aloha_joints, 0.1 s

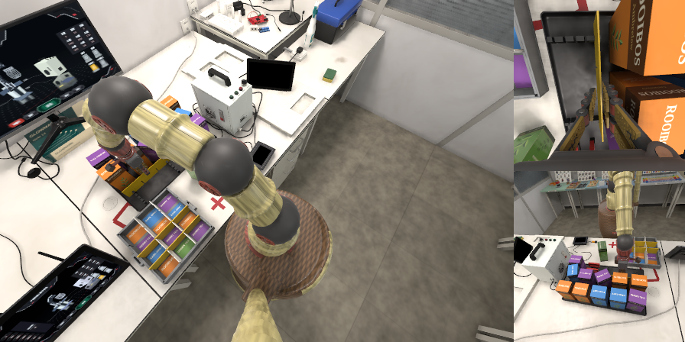R joints -4 34 31 76 -2 33 102, 694 44 76, 9 -1 -100, 99 -10 9, 13. Torso joints 234. Base. Camera 13 139 955, 23 -38 -89, -85 -53 1
[-0.072, 0.600, 0.541, 1.331, -0.031, 0.579, 1.773, 0.10, 0.234, 0.000, 0.000, 0.000]

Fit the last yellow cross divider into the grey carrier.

[-0.071, 0.621, 0.548, 1.320, -0.029, 0.556, 1.771, 0.10, 0.234, 0.000, 0.000, 0.000]
